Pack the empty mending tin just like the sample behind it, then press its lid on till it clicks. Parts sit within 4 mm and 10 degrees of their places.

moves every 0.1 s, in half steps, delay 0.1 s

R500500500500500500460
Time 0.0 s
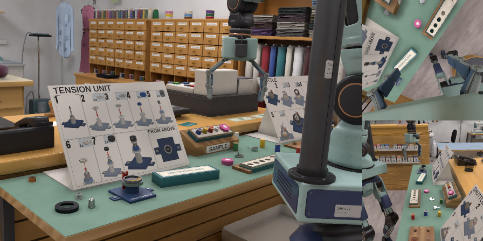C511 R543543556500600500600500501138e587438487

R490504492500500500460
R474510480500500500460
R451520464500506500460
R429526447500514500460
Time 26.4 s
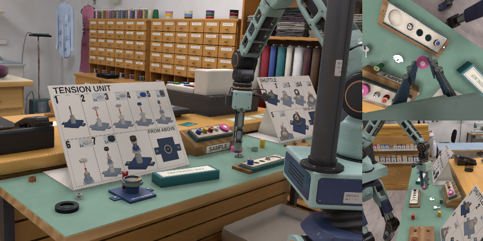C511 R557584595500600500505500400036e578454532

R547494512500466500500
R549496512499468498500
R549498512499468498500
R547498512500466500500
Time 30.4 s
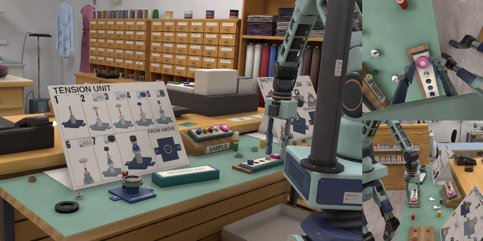C511 R590592603500600500568500426049e596456544

R505464505
R523456523
R543456542500500500490
R555468556
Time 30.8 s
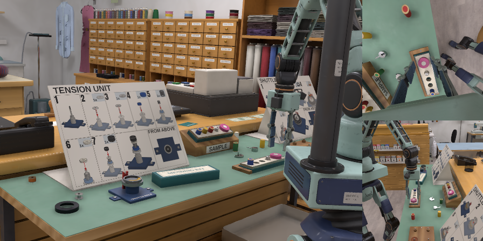C511 R596582610500600501568500426048e599454542

R560484560
R563496564
R561500564
R563504566500500500500
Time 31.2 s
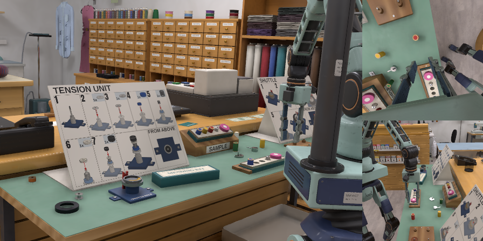C511 R608581622500600500568500426039e605459550

R560510560
R543518542
R523522523
R509518510
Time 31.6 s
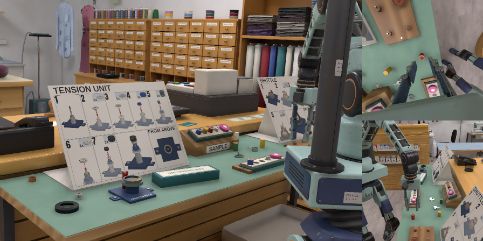C511 R618585631500600499568500426039e609467558

R503510503
R500504500
hold
hold
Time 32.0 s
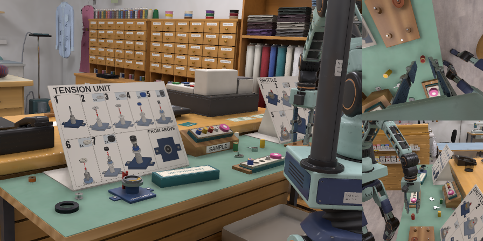C511 R618586632500600500568500426039e609467558

R499512498
R499524498
R498532501
R498528501
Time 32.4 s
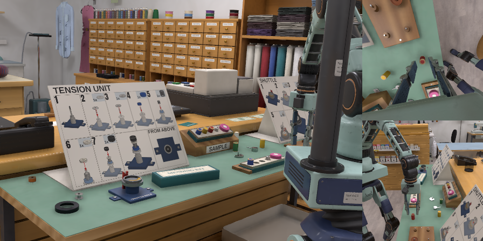C511 R618592631500600500568500426039e609469560

R500516500
hold
hold
R500500500500500500469
